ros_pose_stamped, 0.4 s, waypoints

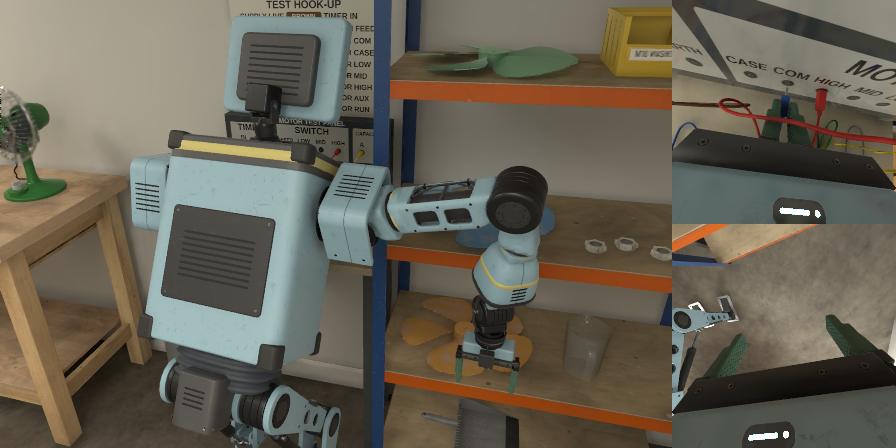R 103 -545 713, 0 -1 -100, 0 -100 1, 110. L 592 149 935, 66 6 -75, 9 -100 0, 11. Base. Camera -915 -597 1611, 83 34 -44, 37 -93 -3
right_pose: {position: {x: 0.1035, y: -0.5454, z: 0.7130}, orientation: {x: 1.000, y: 0.002, z: -0.002, w: 0.006}}
right_gripper: {position: 0.1100}
left_pose: {position: {x: 0.5916, y: 0.1487, z: 0.9346}, orientation: {x: -0.934, y: -0.041, z: -0.356, w: 0.015}}
left_gripper: {position: 0.0107}
base: {forward: 0.0000, left: 0.0000, turn_left: 0.000}

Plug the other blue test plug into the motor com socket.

left_pose: {position: {x: 0.6021, y: 0.1501, z: 0.9352}, orientation: {x: -0.935, y: -0.042, z: -0.353, w: 0.013}}
left_gripper: {position: 0.0000}
